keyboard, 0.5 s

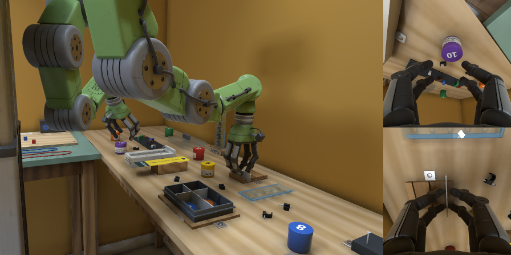R 166 298 888, -1 100 1, -87 0 -50, 10, tips 19 -13 146, 18 13 146, -18 12 147, -18 -13 147. L -260 254 1156, 17 89 42, -93 0 38, 55, tips 18 36 147, 18 -35 146, -18 -35 146, -18 35 146. Base. Camera 333, 1 19 98, 100 -4 0

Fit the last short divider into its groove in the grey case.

R> x10 thumb 0 6 0 index 0 -5 0 middle 0 -3 0 ring 0 2 0
